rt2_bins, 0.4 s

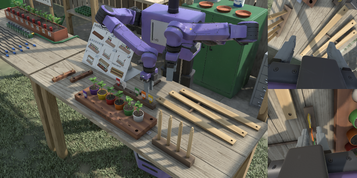R 384 40 126, -1 0 -100, 99 -17 -1, 22. L 460 200 322, 0 0 -100, -97 -26 0, 78. Base. Camera 1463 633 1008, -68 -44 -58, -54 84 -1

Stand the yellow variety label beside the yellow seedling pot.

0 126 131 127 128 128 128 196 128 128 128 128 128 128 42 128 128 128
